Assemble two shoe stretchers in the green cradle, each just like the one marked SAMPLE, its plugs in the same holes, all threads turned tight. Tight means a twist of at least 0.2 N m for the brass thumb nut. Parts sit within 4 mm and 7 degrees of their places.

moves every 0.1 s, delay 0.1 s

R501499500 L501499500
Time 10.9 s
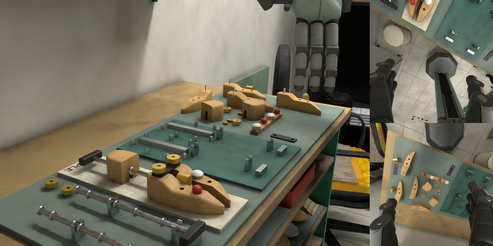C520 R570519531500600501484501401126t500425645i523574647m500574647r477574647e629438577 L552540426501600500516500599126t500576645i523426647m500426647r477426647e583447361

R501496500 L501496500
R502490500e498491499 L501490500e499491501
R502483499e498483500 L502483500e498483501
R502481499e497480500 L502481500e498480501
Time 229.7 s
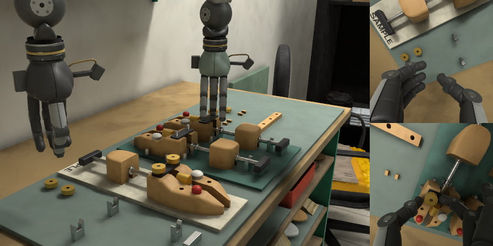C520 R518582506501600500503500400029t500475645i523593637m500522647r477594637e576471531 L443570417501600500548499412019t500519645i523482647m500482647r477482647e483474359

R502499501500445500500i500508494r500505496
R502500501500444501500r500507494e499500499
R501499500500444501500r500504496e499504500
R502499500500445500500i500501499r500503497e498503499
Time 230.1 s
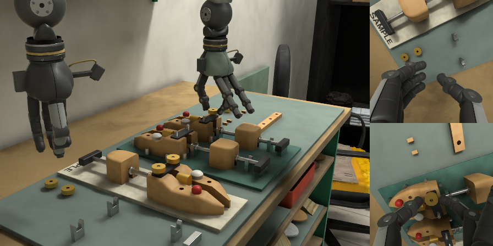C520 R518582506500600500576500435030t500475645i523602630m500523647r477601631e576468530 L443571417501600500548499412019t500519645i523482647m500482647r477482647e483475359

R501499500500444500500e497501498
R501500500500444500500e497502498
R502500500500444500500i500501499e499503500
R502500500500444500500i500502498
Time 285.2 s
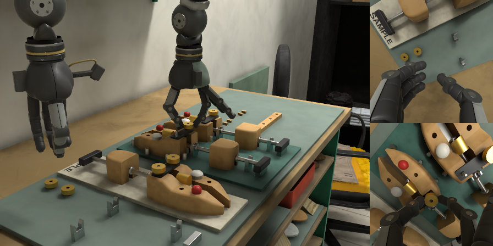C520 R501582480500600501594500534023t500479645i523603629m500519647r477603629e558468507 L443570417501600500548499412019t500519645i523482647m500482647r477482647e483474359

R501499500500539500500t500511496i500493506m500483493r500494505
R501499500500550500500i500493506m500484494r500493505
R501499501500556500500t500511496i500493505m500484494r500494505
R502499501500558500500i500493505r500493505
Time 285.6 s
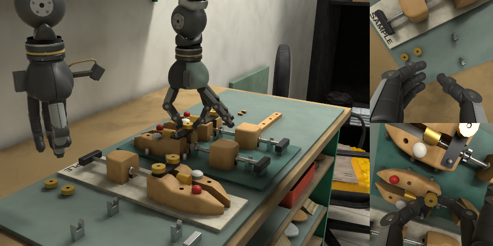C520 R501583480501600500598499481020t500480645i523597634m500517646r477597634e558473510 L443570417501600500548499412019t500519645i523482647m500482647r477482647e483474359

R502499500500556501500i500494504r500493504e501515505
R501499500500556501500i500493504r500493504
R501499500500556500500i500493504r500493504e500514503
R502499500500557500500i500494504r500493504e499506499
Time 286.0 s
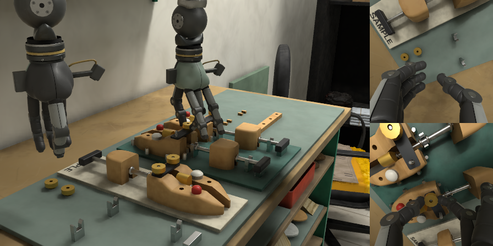C520 R501583480500600500550500413020t500480645i523590639m500517646r477588640e559480513 L443570417501600500548499412019t500519645i523482647m500482647r477482647e483475359

R502499501500557500500i500494503r500493504e499501499
R502499500500556500500e499501499
R502499500500556500500i500498501r500495502e498501497
R502499500500557500500i500497501e499503499
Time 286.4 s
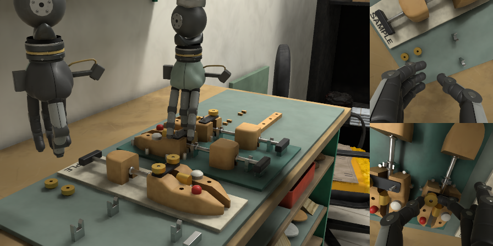C520 R501583480500600500468500405020t500480645i523582644m500517646r477581644e559482514 L443570417501600500548499412019t500519645i523482647m500482647r477482647e483474359

R502499500500557500500e499501499
R502499500500556500500e499501499
R501499500500556500500i500498501e498500497
R501499500500555500500
